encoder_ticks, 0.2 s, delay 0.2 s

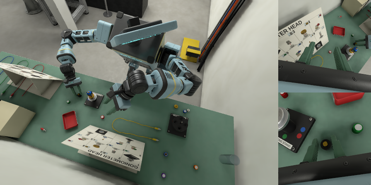R joints 75 76 -52 117 -96 45 -8, 520 -306 37, 50 48 -72, 69 -72 0, 32. L joints 150 32 -83 81 -75 71 10, 605 88 405, 49 -50 -71, -71 -70 -1, 48. Torso joints 368. Base. Camera 737 287 986, -41 -15 -90, -40 92 3
2898,2918,1454,3383,961,2565,1952,32,3751,2412,1104,2972,1200,2860,2161,48,368,0,0,2048

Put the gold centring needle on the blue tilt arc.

2898,2918,1454,3383,960,2565,1952,0,3751,2412,1104,2971,1200,2860,2161,48,368,0,0,2048
